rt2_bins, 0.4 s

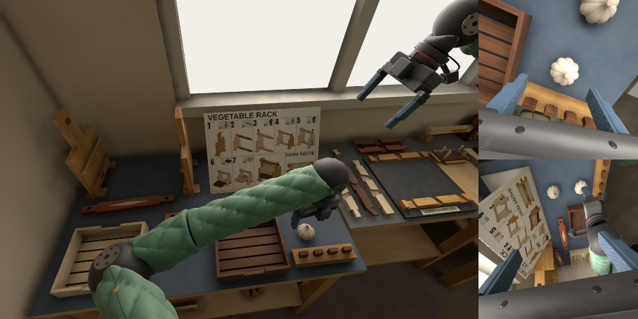R 720 -150 404, 2 44 -90, -100 3 0, 110. L 610 1 96, -1 0 -100, 8 -100 0, 85. Camera 327 293 711, 67 -17 -72, -22 -98 2

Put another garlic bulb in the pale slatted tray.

0 128 128 128 128 128 128 0 128 117 112 129 126 114 58
